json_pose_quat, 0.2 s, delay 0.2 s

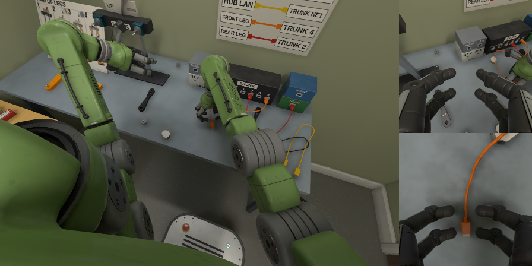R 560 143 784, -1 0 -100, 48 -88 0, 27, tips 19 -22 131, 18 21 131, -18 22 130, -18 -22 131. L 541 389 1011, 71 -30 -64, -39 -92 0, 30, tips 18 24 146, 18 -23 146, -18 -23 146, -18 24 147. Base. Camera 99 27 1397, 50 19 -84, 35 -94 0
{"right": {"position": [0.560, 0.143, 0.784], "rotation": [0.002, 0.968, 0.250, -0.004], "gripper": 0.027, "thumb": [0.019, -0.022, 0.131], "index": [0.018, 0.021, 0.131], "middle": [-0.018, 0.022, 0.130], "ring": [-0.018, -0.022, 0.131]}, "left": {"position": [0.541, 0.389, 1.011], "rotation": [0.084, 0.887, -0.179, 0.417], "gripper": 0.030, "thumb": [0.018, 0.024, 0.146], "index": [0.018, -0.023, 0.146], "middle": [-0.018, -0.023, 0.146], "ring": [-0.018, 0.024, 0.147]}, "base": [0.000, 0.000, 0.000]}

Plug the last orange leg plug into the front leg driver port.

{"right": {"position": [0.558, 0.142, 0.758], "rotation": [0.002, 0.967, 0.254, -0.001], "index": [0.018, 0.022, 0.131], "middle": [-0.018, 0.022, 0.131]}, "left": {"position": [0.541, 0.389, 1.010], "index": [0.018, -0.022, 0.146], "middle": [-0.018, -0.024, 0.146]}}
